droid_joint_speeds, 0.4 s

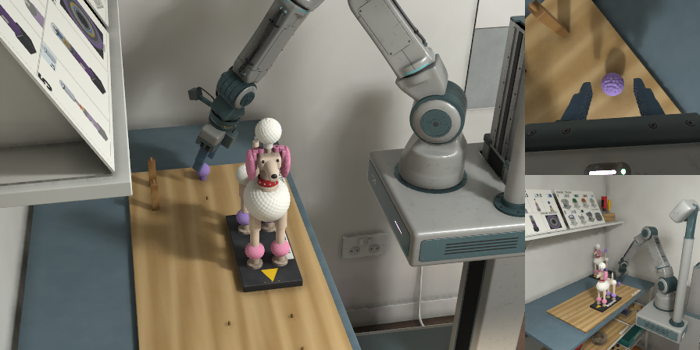R joints 25 31 12 117 -56 16 -110, 562 -163 69, 33 -22 -92, -55 -83 0, 55. Torso joints 531. Camera 680 1471 1037, -13 -84 -53, -99 15 0

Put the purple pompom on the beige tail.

[-0.17, 0.14, -0.22, -0.03, -0.17, -0.15, 0.21, 0.50, 0.000]
